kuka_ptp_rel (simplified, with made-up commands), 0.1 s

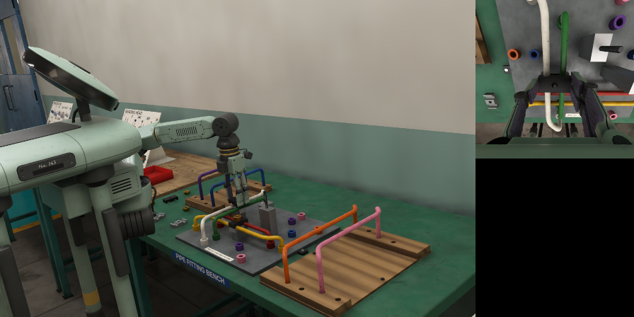R joints -67 111 69 123 61 94 -61, 588 -6 106, 0 0 -100, 0 -100 0, 55. Torso joints 602. Base. Camera -290 -1213 652, 58 77 -27, 77 -62 -13

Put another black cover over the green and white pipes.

PTP_REL {A1 -0.01, A2 -0.15, A3 0.28, A4 0.23, A5 0.27, A6 -0.22, A7 -0.07}
GRIP(45.8)
